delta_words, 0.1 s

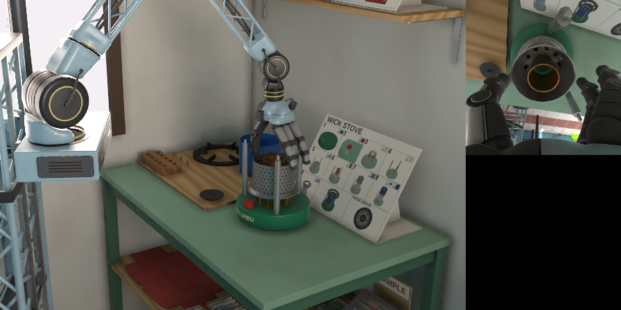R 129 710 1946, 3 100 0, 69 -2 -73, 137, tips 0 -81 177, 30 105 171, 0 79 179, -30 104 171. Base. Camera 1717, 0 34 94, 100 -1 0

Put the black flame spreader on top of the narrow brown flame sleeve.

R left 4 up 42 away 2 cw 1 open 4t500499500i500514490m500501499r500514491 B500500500
